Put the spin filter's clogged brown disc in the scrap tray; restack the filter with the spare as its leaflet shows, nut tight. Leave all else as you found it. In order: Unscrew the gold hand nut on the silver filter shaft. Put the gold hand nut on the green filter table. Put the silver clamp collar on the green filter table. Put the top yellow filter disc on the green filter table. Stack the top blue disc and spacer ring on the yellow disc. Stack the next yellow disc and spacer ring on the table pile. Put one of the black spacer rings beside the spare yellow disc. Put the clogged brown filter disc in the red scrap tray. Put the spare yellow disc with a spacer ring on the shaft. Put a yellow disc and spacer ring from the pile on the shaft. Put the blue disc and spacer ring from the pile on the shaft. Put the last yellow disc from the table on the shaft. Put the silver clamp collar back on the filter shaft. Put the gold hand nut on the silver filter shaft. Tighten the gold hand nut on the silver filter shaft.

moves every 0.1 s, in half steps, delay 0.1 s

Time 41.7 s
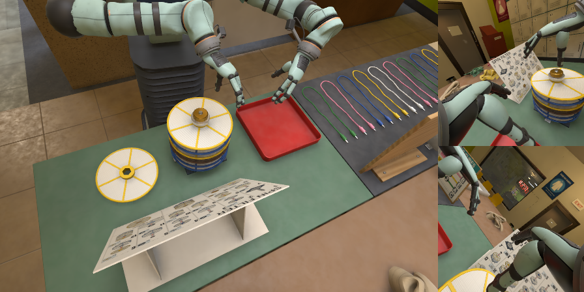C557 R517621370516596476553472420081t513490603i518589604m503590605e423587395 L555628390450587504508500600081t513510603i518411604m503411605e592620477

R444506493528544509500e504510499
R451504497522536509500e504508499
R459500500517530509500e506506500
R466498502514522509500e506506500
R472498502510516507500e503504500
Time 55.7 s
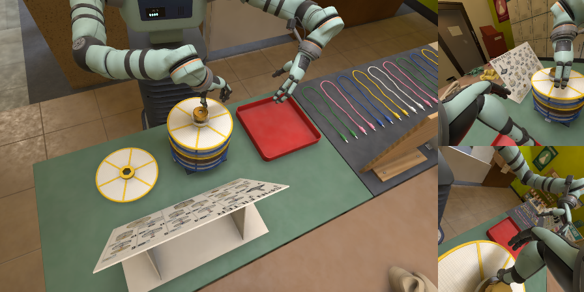C557 R510638381500600499586501551047t509512604i518572605m503572605e424614394 L556628390450586504508500600081t513510603i518411604m503411605e592619477

R497500448t500494501
R530498458t497494500
R546498476t492498500
R549498509t491506500
R541496541t493511500
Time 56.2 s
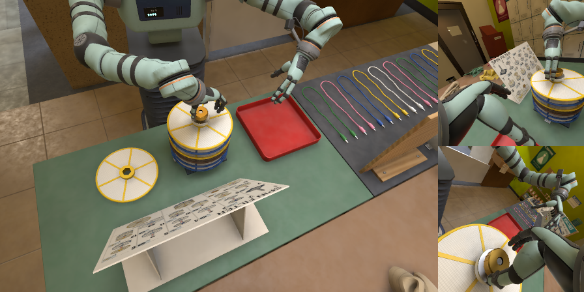C557 R507638370500600501586500551062t517497604i518572605m503572605e431610396 L554628389450587505508499600081t513510603i518411604m503411605e592620477

R512494565t501513500
R477494571t508511501
R444496534t513505502
R433496487t508500501
R452500452t504497501
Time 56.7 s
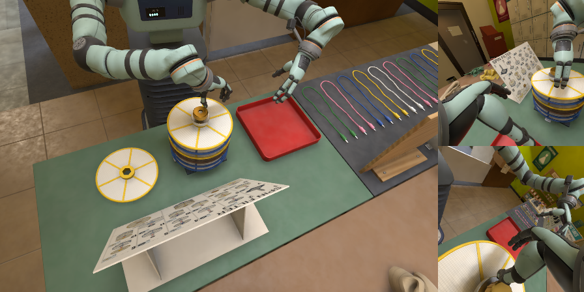C557 R508637381500600499586500551047t511513604i518572605m503572605e425614394 L555628390450587504508500600081t513510603i518411604m503411605e592619477

R478500438t502495500
R494498462t499496500
R497496491t498497500
Rt498498500
Rt498499500
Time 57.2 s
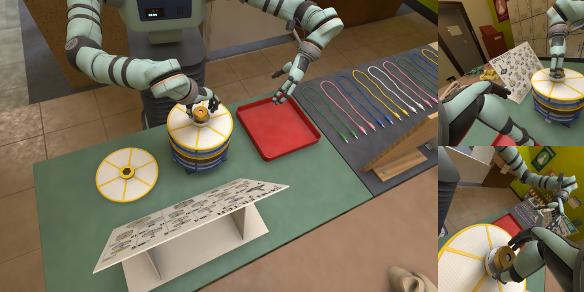C557 R501638371500600501586500551051t515508605i518572605m503572605e423613394 L555628389450586505508499600081t513510603i518411604m503411605e592620477

hold
hold
hold
hold
Rt500505500i500494500m500494500
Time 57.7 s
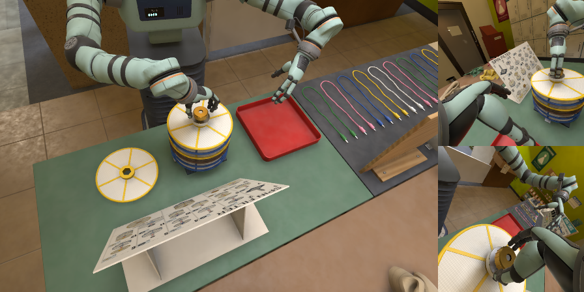C557 R501638371500600500586500551052t513507605i518572605m503572605e423613394 L555628389450587504508500600081t513510603i518411604m503411605e592620477

R497496503t500510500i500489500m500489500
Rt500511500i500489500m500488500
Rt500504500i500498500m500499500
Rt500510498i500496499m500500499
Rt501518496i499492498m501497498
Rt501518496i499490498m501495498
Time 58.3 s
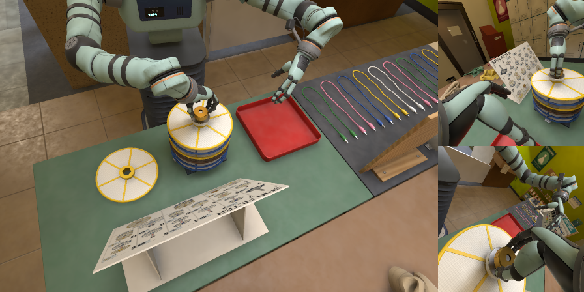C557 R501638371500600500586500551039t513513605i518564606m503565606e423612394 L555628389450587504508500600081t513510603i518411604m503411605e592620477

Rt501520496i499487498m500492499
hold
R499494501
R499486501
R497474503
R497460503
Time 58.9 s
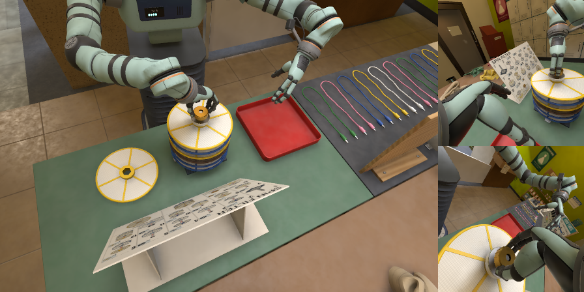C557 R501637371500600500586500551036t513514605i518563606m503564605e423612394 L555628389450587504508500600081t513510603i518411604m503411605e592620477

R496452498499504499500
R486460483499516499500
R478474468500528500500
R474488461500534500500
R473498460500536500500
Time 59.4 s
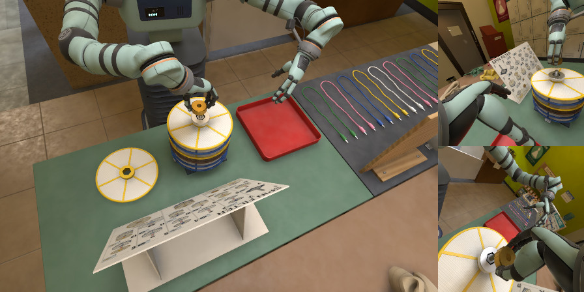C557 R500628368500600500590500543036t513514605i517563606m503564605e421606393 L555628390450587504508500600081t513510603i518411604m503411605e592620477

R473504460500538500500
R473504460500538500500
R474506461499536499500
R474510461499536499500
R474514458500536500500
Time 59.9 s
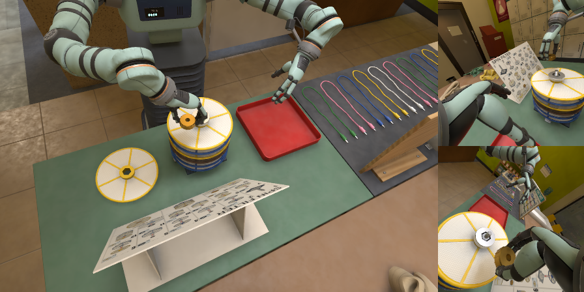C557 R493629356500600501600500509036t513514605i517563606m503564606e413607392 L555628389450587504508500600081t513510603i518411604m503411605e592620477

R474518458500536500500
R474520461497536500500
R474520461497536500500
R473522460500536500500
R476530462500536500500e492506500
